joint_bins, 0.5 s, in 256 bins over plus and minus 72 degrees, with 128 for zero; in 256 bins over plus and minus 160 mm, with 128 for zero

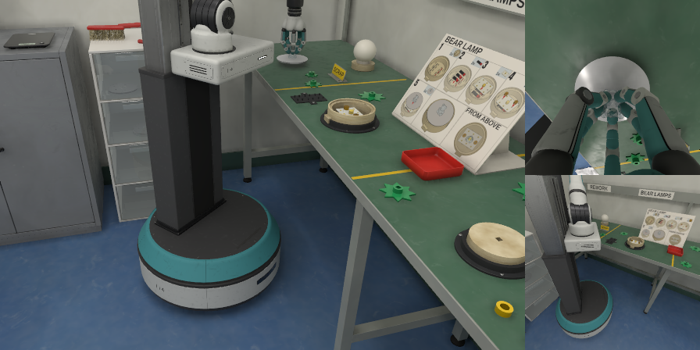R joints -94 38 94 0 48 116, 25 579 861, 0 0 -100, 93 -37 0, 17, tips 0 -16 146, 17 -5 147, 10 14 147, -9 13 147, -17 -6 147. Torso joints 631. Base. Camera 1034 -1137 1387, -48 71 -51, 82 57 2

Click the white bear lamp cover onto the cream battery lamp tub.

140 94 167 127 100 86 3 128 131 127 124 129 126 126 124 125 130 125 126 132 130 125 128 128 128 128
